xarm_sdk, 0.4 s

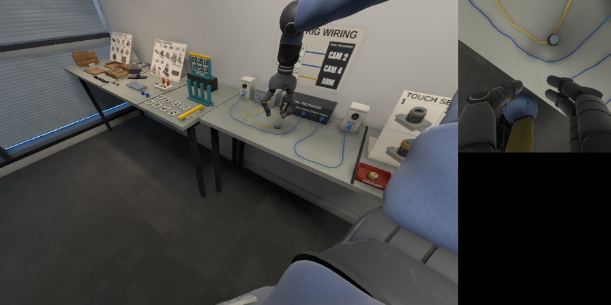R 676 -540 152, 0 0 -100, -45 -89 -1, 44, tips 0 -34 177, 15 32 178, -15 32 179. Base. Camera 131 -42 548, 67 -31 -68, -43 -90 0
arm.set_servo_cartesian([675.8, -540.1, 152.2, -179.6, -0.1, -26.7])
arm.set_gripper_position(245)
arm.move_thumb(0.0, -34.1, 177.0)
arm.move_index(15.2, 32.5, 178.0)
arm.move_middle(-15.2, 32.1, 178.6)
base.move(0.0, 0.0, 0.0)

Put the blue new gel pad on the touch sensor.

arm.set_servo_cartesian([680.6, -545.3, 148.1, -179.5, -0.1, -26.2])
arm.move_thumb(0.0, -34.2, 177.0)
arm.move_index(15.2, 32.5, 177.9)
arm.move_middle(-15.2, 32.2, 178.5)
base.move(0.1, 0.1, 0.0)
